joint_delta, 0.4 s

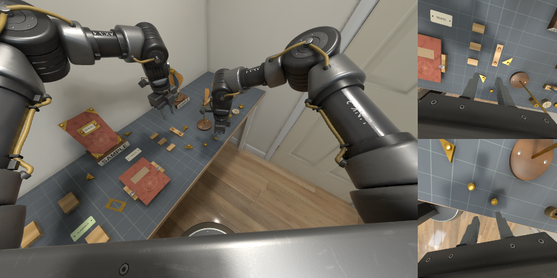R joints 102 3 -127 81 -56 18 -90, 571 -84 67, 0 0 -100, 98 -18 0, 36. L joints 110 11 -118 76 -71 25 26, 607 145 182, 0 0 -100, 78 -62 0, 36. Torso joints 717. Base. Camera 125 -5 606, 62 -4 -79, -6 -100 0

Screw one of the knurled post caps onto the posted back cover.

R461462487392500525263500 L500501501502500499501500 B500500500
